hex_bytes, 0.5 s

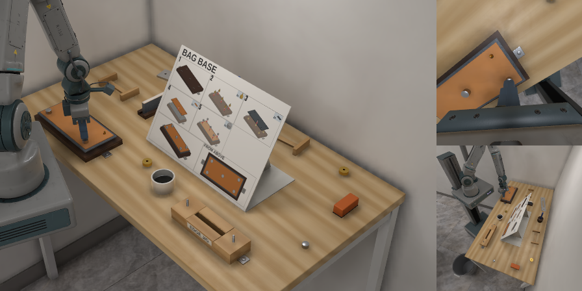R -380 1136 1508, 1 100 0, 21 0 -98, 0. Base. Camera 1202, 0 62 79, 100 0 0

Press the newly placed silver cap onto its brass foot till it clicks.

7F980490B800800800FFF800800800
